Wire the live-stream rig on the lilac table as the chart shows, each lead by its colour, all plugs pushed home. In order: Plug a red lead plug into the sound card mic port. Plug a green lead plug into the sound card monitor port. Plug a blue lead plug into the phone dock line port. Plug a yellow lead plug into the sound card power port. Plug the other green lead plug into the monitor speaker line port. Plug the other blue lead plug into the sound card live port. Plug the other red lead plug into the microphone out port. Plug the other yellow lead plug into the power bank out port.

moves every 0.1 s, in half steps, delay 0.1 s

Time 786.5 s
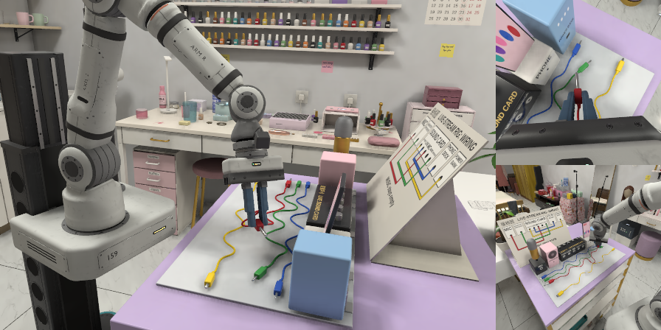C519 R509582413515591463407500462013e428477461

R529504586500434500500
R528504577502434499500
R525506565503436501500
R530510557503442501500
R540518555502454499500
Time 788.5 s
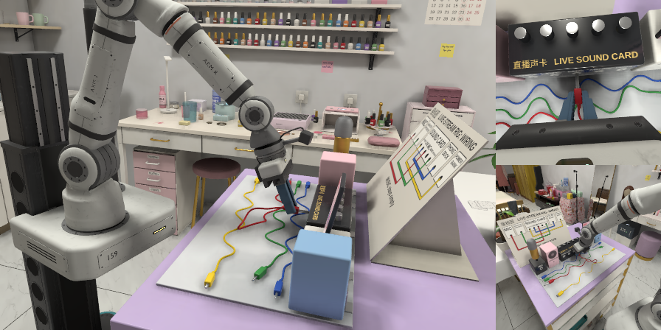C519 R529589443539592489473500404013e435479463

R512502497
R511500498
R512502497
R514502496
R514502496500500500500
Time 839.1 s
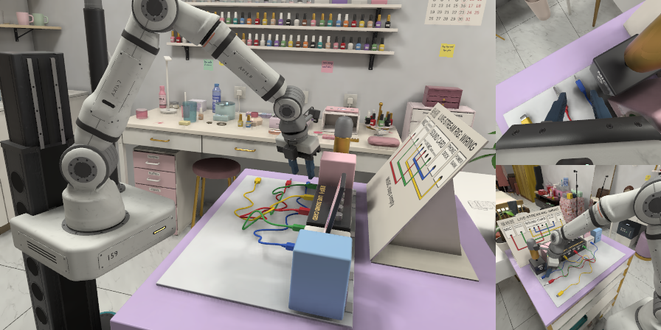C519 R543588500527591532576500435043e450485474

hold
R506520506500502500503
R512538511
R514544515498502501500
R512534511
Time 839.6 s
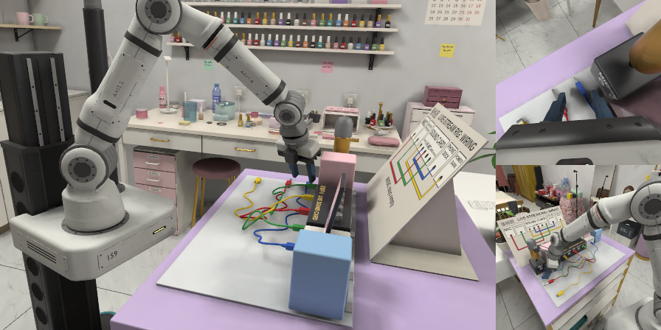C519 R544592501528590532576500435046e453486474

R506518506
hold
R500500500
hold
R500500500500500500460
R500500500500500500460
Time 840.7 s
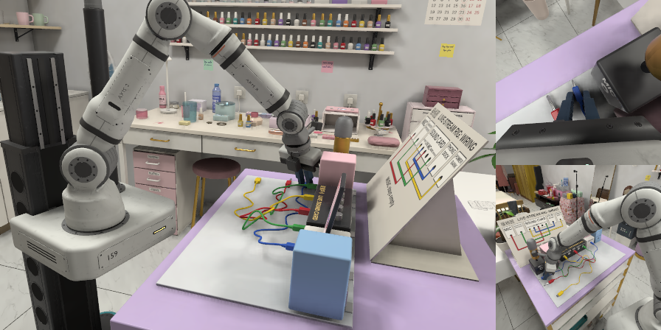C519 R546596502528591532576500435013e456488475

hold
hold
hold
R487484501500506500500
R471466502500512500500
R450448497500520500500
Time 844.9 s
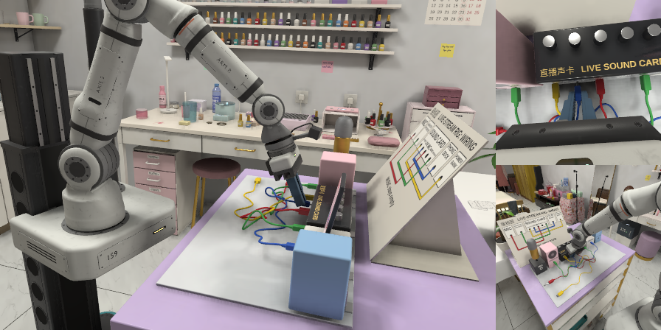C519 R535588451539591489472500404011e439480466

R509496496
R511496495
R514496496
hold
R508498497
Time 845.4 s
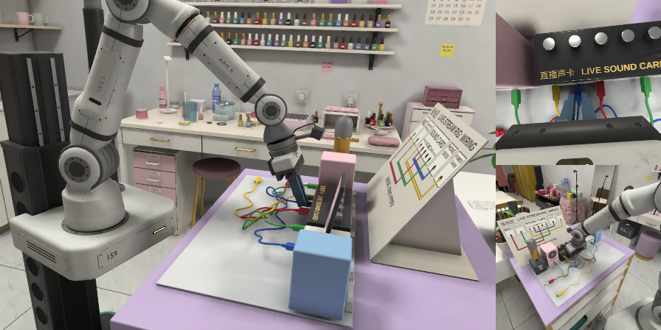C519 R536588451538592489472500404011e440480465

R503498498
hold
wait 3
R508496497
R509496496
R511498495
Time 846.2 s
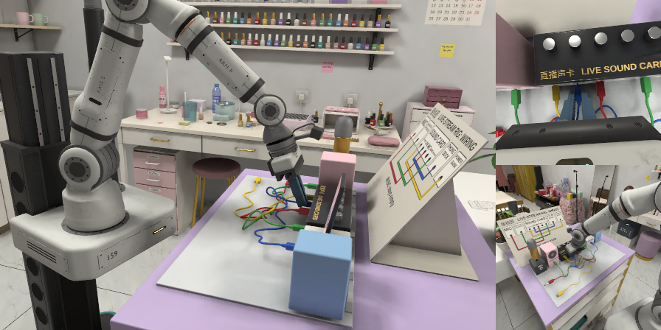C519 R536588451539591489472500404011e440480465

R516498495
hold
R511498495
R499498498
R496496500
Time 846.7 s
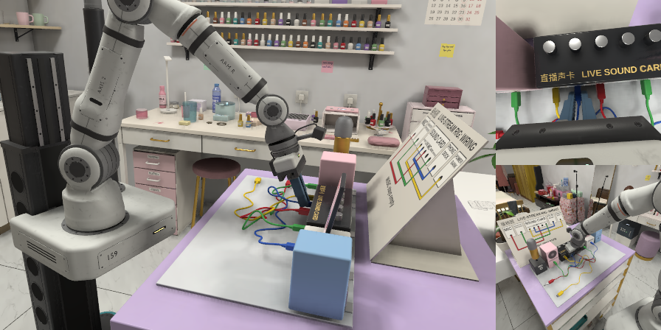C519 R537588451539591489472500404011e440480465

R494496502
hold
hold
R498498501
hold
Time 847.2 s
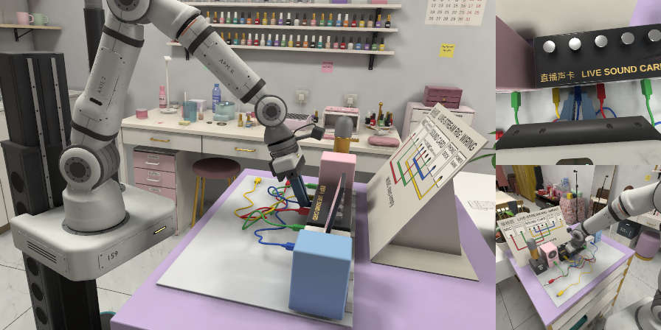C519 R537588451540591489472500404011e440480465

hold
hold
R500500500
hold
hold
hold
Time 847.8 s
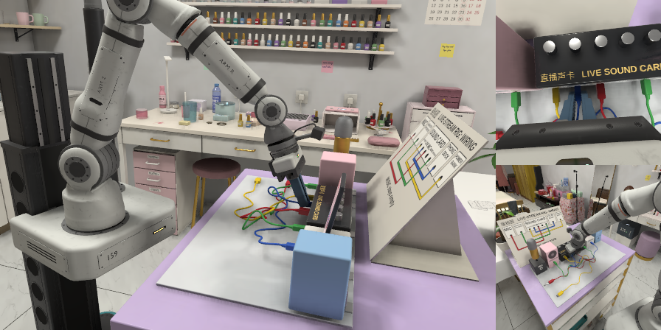C519 R537588451540591489472500404011e440480465

R500500500500500500515
hold
hold
hold
hold
hold
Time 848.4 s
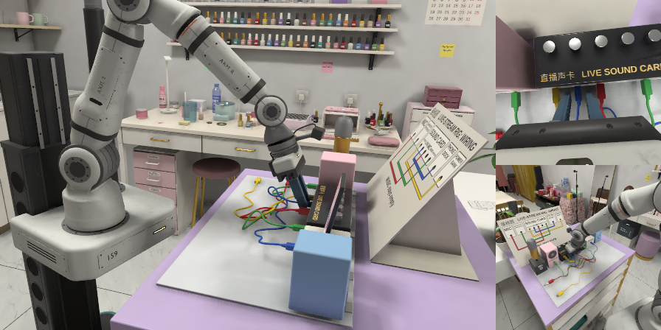C519 R537588451540591489472500404026e440480465

R497496502
R484482505500498500500
R470466512500494500500
R466458532500486500500
R470462550500478500500
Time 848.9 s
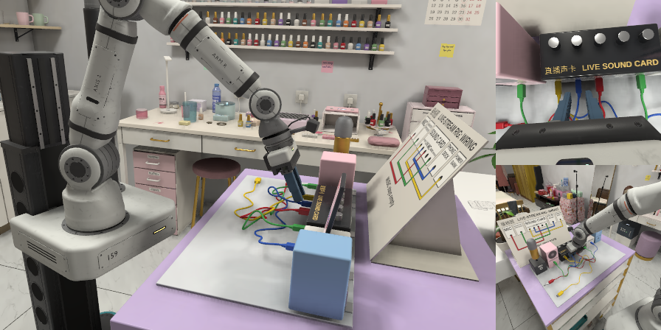C519 R533584453540591490475500403026e435479466

R484476553500460500500
R493488545501444502500
R500496545501436502500
R504498550500434500500
R504500554500434500500
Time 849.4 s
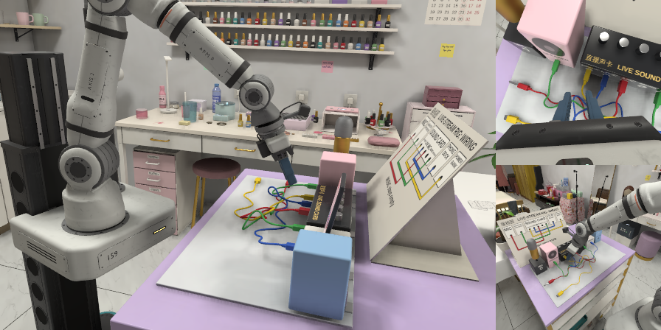C519 R530579466541591508519500402026e428477467

R506502558500434500500
R505504556500434500500
R503504553500434500500
R500506548501434502500
R502508547501436502500
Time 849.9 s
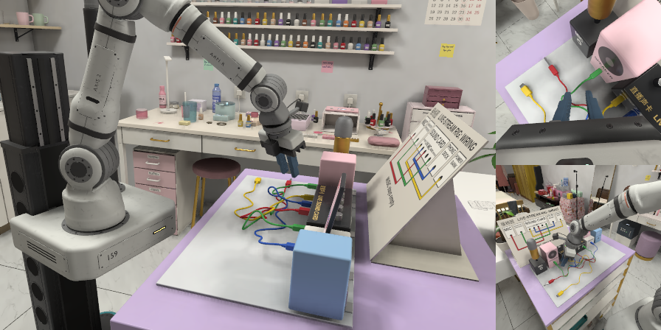C519 R531580481529591529572499430026e434478468

R506520561500446500500
R507530574502454499500
R506534568500464500500
R503530546500472500500
R501518523
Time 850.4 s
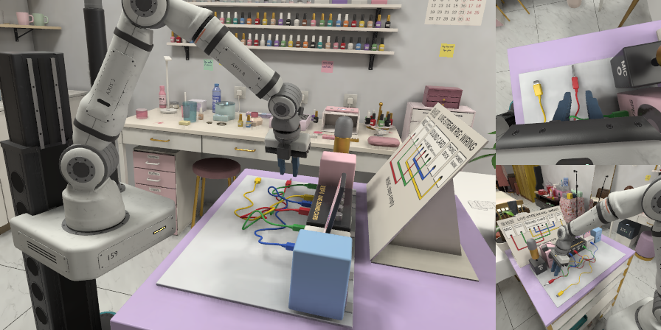C519 R532586497514591538595499468026e446483471

R500506507502496499500
hold
hold
R503518508501500502500
R504538517
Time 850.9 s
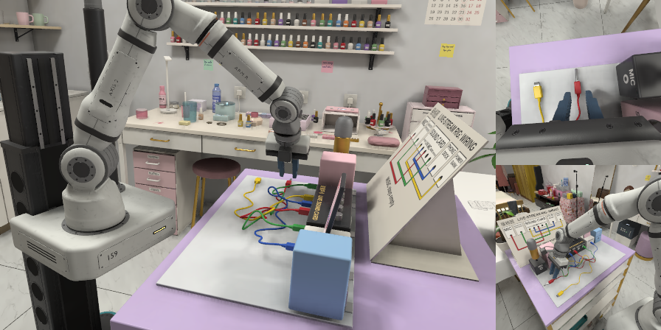C519 R532588499513591539596499471026e448484471

R506544520
R504534517500498500500
R501518509
hold
hold
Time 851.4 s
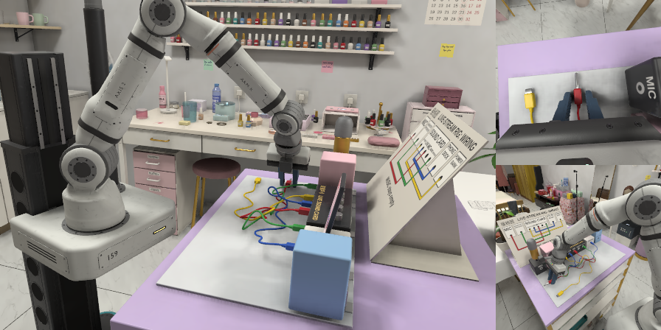C519 R533596502511591540596500473026e454487473

R500500500500500500474
R500500500
hold
hold
hold
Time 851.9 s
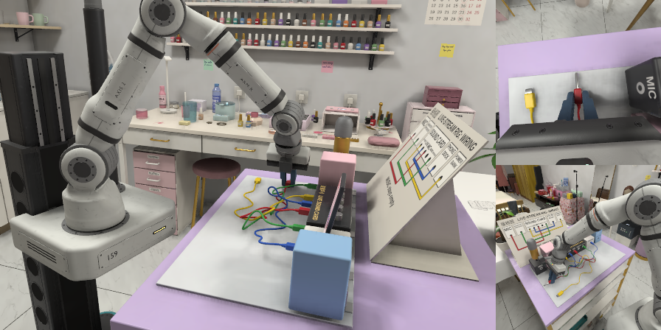C519 R533596502511591540596500473013e454487473

hold
R500496500500502500500
R502478503500508500500
R504456509500518500500
R506440513500532500500
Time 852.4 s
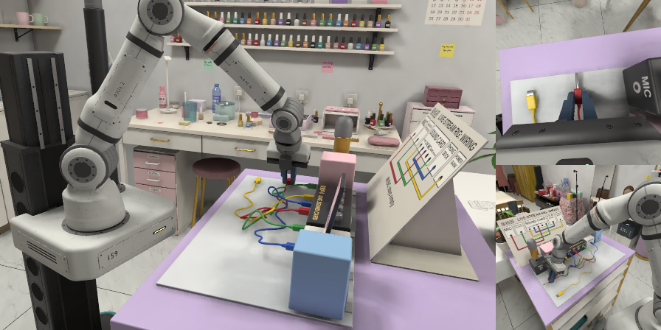C519 R533593503513591539595500468013e453486473

R506438513500546500500
R506456506500558500500
R504478500500564500500
R502492496500568500500
R501496494498570501500
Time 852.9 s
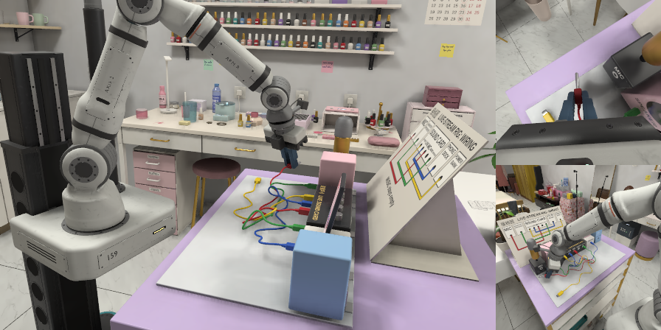C519 R534582504529591529569501428013e441481475

R501500494498570501500
R503502493500568500500
R503504491499570498500
R505506490500570500500
R515512493500564500500
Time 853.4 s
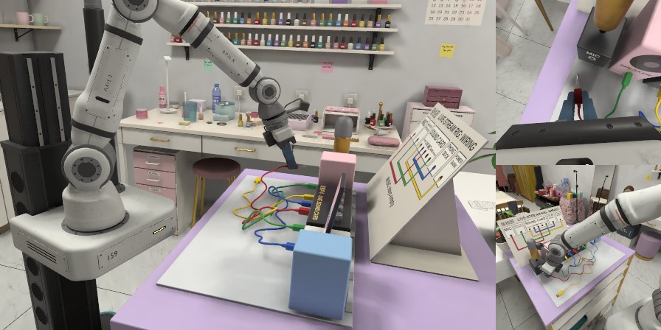C519 R535583502540591503506501400013e437480479

R524518494500556500500
R532522494500542500500
R534522497500528500500
R521514499
R507504500499504498500
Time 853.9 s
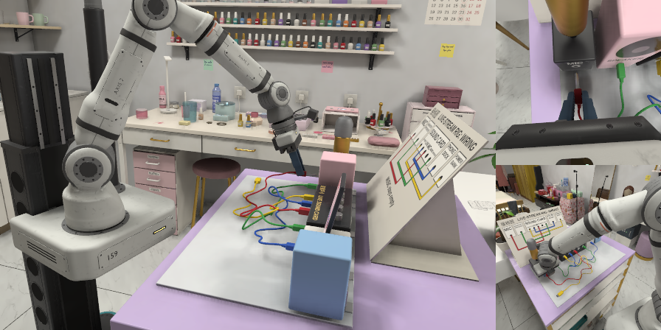C519 R542588501539592490474500404013e446483483

hold
hold
hold
R503500498
R508500497
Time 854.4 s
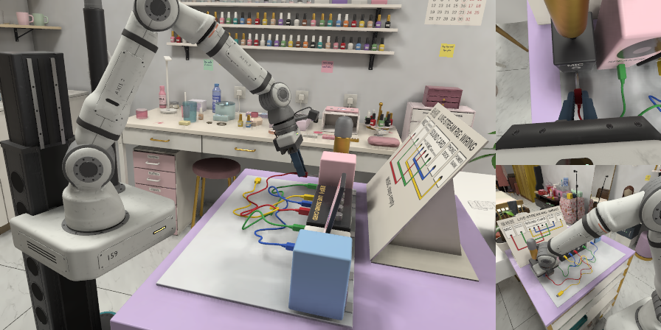C519 R542588501539591489473500404013e446484483

R511500498
R511500498
R509500496
R509500496
R509498496
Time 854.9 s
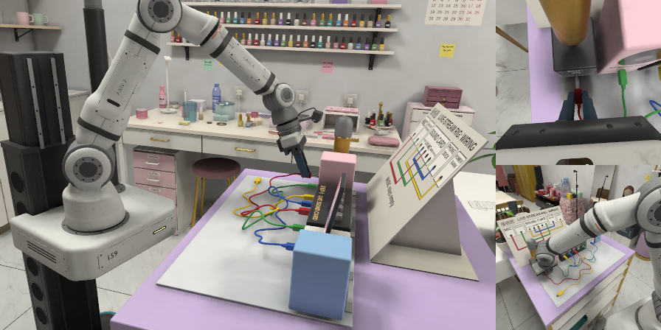C519 R545588500539591489473500404013e448485483

R512500497
R511500498
R509500496
R511500495
R512500497
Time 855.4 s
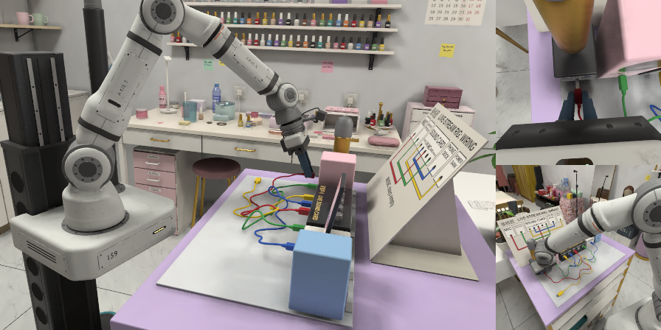C519 R547588500539591489473500404013e450486483

R514500496
R512500497
R511500495
R512500497
R512500497
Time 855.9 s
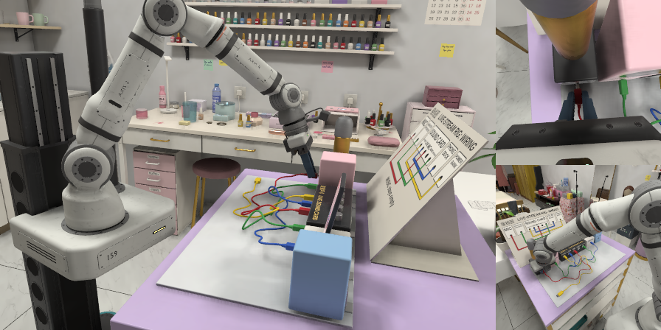C519 R549588499538592489473500404013e452486483

R514500496
R516500495
R518500495
R522500493501502497500
R522500493
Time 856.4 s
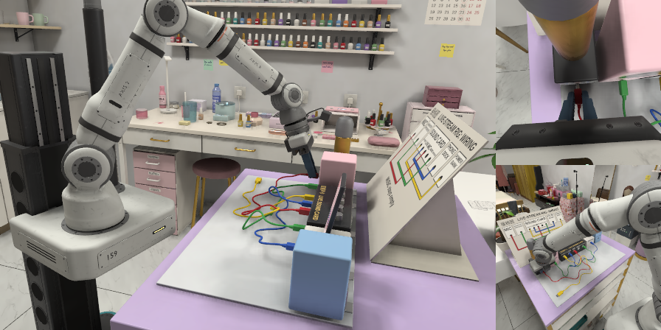C519 R550588499538592489473500404013e452487483

R519500492
R517500494
R508500495
R503500498
R501500497
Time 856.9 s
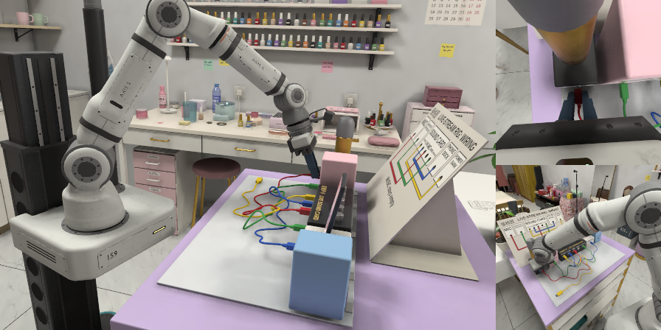C519 R552588499539592490473501404013e453487483

hold
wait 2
R505500497
R507500496
R508500495
R511500495
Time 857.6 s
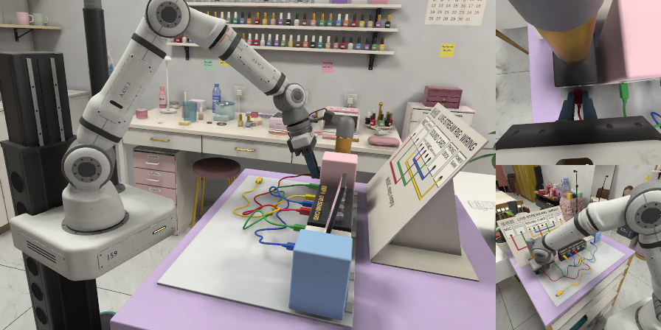C519 R552588499539592490473501404013e453487483

R513500494
R513500494
R513500494
R513500494
R507500496
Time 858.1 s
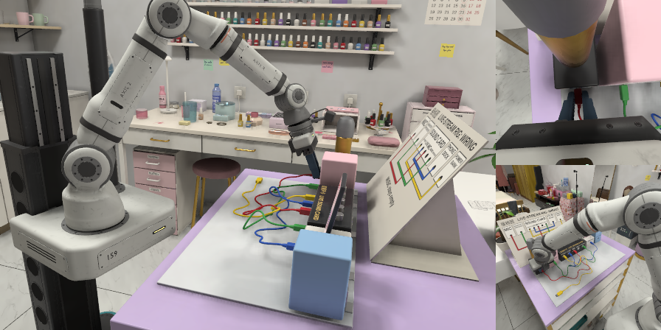C519 R553588498539592490473501404013e454488483

R501500497
hold
hold
R500500500500500500500
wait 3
R500500500500500500516
hold
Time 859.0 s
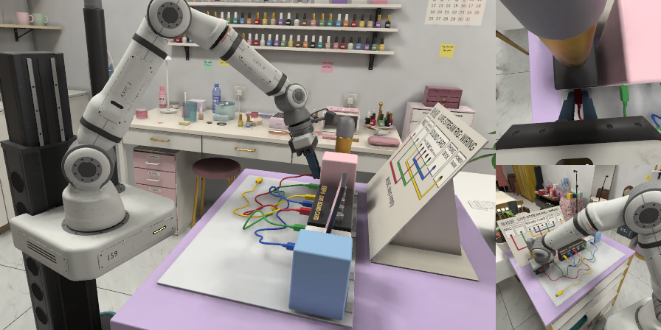C519 R553588498539591490473501404013e454488483

hold
hold
R500498500
R488486503500498500500
R473472506500496500500
